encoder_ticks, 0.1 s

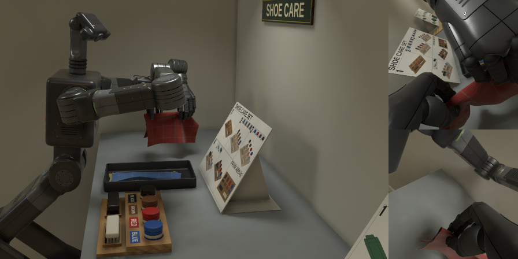R joints 107 22 -85 117 108 -55 -7, 298 79 187, -1 3 -100, -19 98 3, 0, tips 14 39 124, 21 54 126, 4 55 126, -12 49 122, -28 50 109. L joints 80 46 -56 112 99 -78 -15, 423 104 173, 0 -2 -100, -19 98 -2, 0, tips 16 -42 123, 21 -57 125, 4 -55 125, -13 -52 122, -28 -54 109. Torso joints 236. Base. Camera 244 -1722 602, 12 96 -25, 99 -13 0
3262,2302,1083,3376,3277,1420,1968,0,14,39,124,21,54,126,4,55,126,-12,49,122,-28,50,109,2963,2569,1406,3319,3171,1158,1874,0,16,-42,123,21,-57,125,4,-55,125,-13,-52,122,-28,-54,109,236,0,0,2048

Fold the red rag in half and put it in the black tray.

3259,2299,1088,3367,3288,1411,1949,0,15,41,124,21,52,126,4,55,126,-12,49,122,-28,51,109,2962,2566,1406,3308,3181,1153,1871,0,16,-45,122,21,-53,124,4,-54,124,-13,-52,122,-28,-53,109,236,0,0,2048
